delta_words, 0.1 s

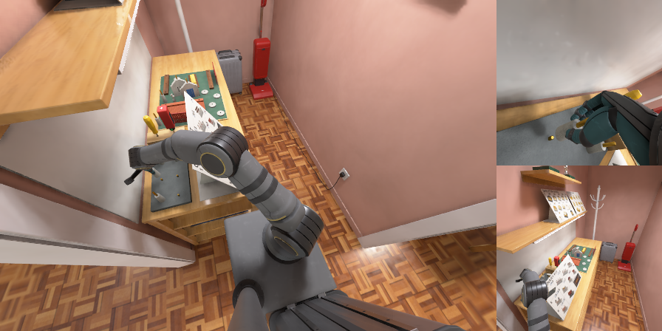R -408 603 355, 0 100 0, -71 0 71, 14, tips 13 25 105, 19 51 106, 4 52 105. Base. Head -15 58. Camera 715, 0 85 53, 100 0 0

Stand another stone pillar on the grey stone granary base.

R left 1 down 22 away 1 tipaway 0 close 14t501512497i499492497m500496498 B500500500
